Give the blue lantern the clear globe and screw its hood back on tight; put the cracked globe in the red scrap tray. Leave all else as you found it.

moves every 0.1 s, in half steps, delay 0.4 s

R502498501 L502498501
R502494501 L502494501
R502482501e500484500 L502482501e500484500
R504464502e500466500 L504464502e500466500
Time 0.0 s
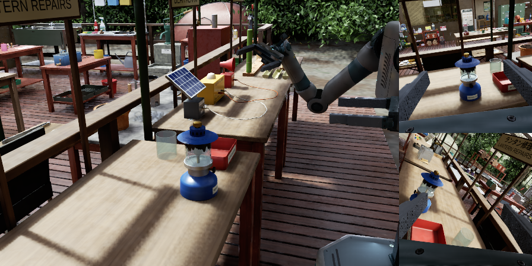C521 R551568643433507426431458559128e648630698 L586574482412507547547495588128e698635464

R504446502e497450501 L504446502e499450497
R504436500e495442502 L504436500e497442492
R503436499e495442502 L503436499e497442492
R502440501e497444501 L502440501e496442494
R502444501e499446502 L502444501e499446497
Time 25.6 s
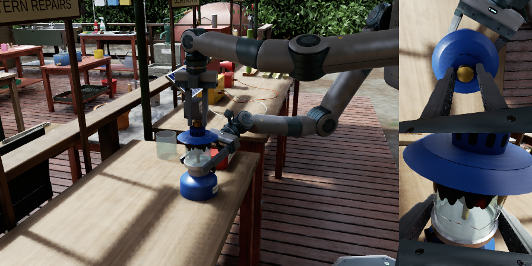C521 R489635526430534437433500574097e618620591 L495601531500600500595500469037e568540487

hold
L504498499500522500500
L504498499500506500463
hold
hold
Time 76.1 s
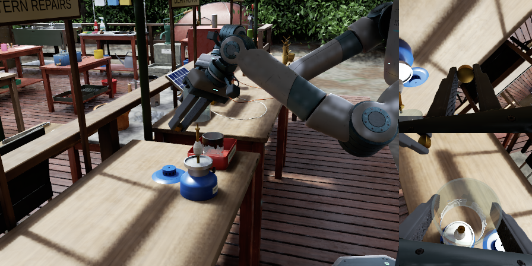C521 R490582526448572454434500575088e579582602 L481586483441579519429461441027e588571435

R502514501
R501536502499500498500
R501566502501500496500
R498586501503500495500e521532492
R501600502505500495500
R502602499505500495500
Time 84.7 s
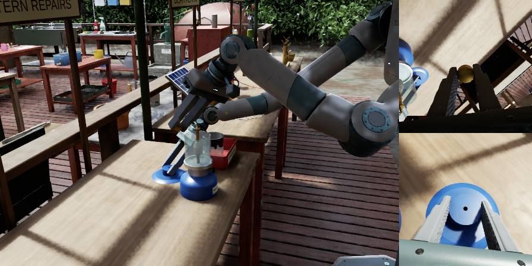C521 R464657562438573470456500590051e587594604 L481586483441579519429461441027e588571435

R504474501
R506448500
R509412495501498502500e500498515
R514388490500494500500e498496517
R519372485500492500500e493488519
R521366480498490501500e487482520
R524362475498488501500e482474517
R524362475500488500500
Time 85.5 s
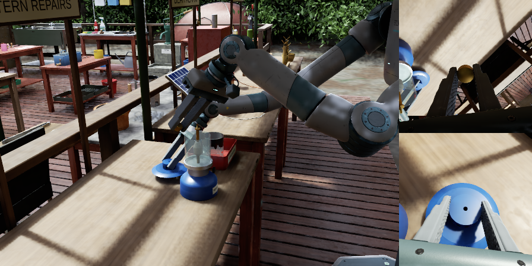C521 R464648561438573470456499590051e588595606 L481586483441579519429461441027e588571435

R526362474500486500500
R526362474500486500500
R528362472500486500500
R529364469500486500500e465450495
R540376456500486500500
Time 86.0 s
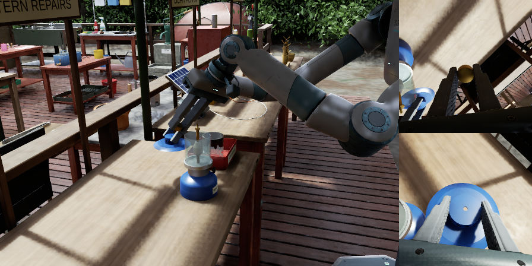C521 R469620557441573466450499586051e586592611 L481586483441579519429461441027e588571435

R555394442500486500500
R572424422500486500500
R583456409500486500500
R585490407498488501500
R575514416498490501500e519534462
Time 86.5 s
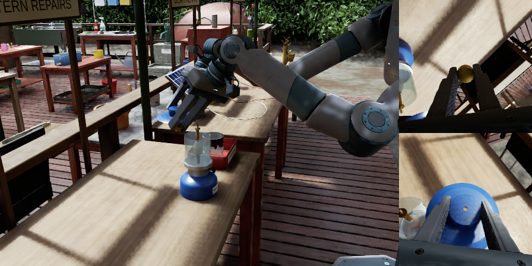C521 R475593549444573460441499581051e580583612 L481586483441579519429461441027e588571435

R553534442499492498500e523534471
R531542469
R514532490500498500500
hold
hold
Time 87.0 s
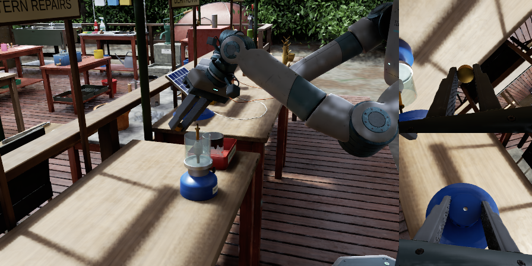C521 R491588531448573456435499576051e581585607 L481586483441579519429461441027e588571435

hold
hold
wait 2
R501500504
hold
hold
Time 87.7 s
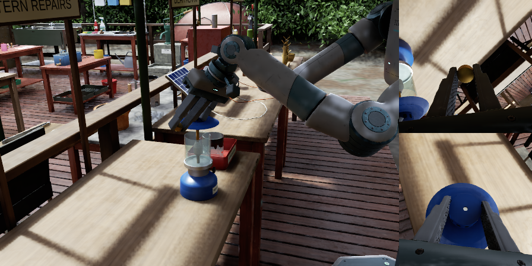C521 R493593528449573455433499575051e584589605 L481586483441579519429461441027e588571435

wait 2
R502500501
R501506502
R501510502
R501510502
R500510500
R501510502
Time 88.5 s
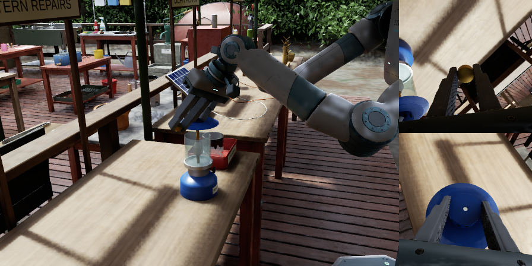C521 R493594529449573455434499575051e584589605 L481586483441579519429461441027e588571435

R502510501
R502510501
R502510501
R502510501
R502510501
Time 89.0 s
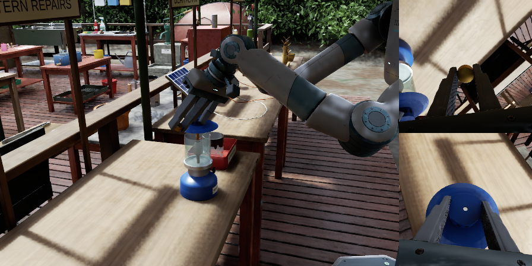C521 R492596529449573455434499575051e585590605 L481586483441579519429461441027e588571435

R502510501
R503510503
R503510503
R503510503
R502510501
